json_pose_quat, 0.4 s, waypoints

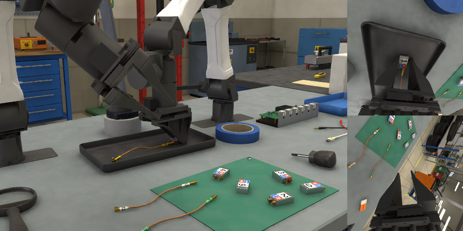R 424 -126 172, 44 62 -65, 18 65 74, 28. L 175 74 16, 1 2 -100, 100 6 1, 27. Camera 887 -392 298, -82 51 -25, 53 85 0
{"right": {"position": [0.424, -0.126, 0.172], "rotation": [0.170, 0.173, 0.893, 0.380], "gripper": 0.028}, "left": {"position": [0.175, 0.074, 0.016], "rotation": [0.003, -0.687, -0.727, -0.010], "gripper": 0.027}}

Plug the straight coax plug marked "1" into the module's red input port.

{"right": {"position": [0.424, -0.126, 0.171], "rotation": [0.165, 0.175, 0.892, 0.383]}, "left": {"position": [0.173, 0.080, 0.020], "rotation": [0.011, -0.687, -0.726, -0.018], "gripper": 0.042}}
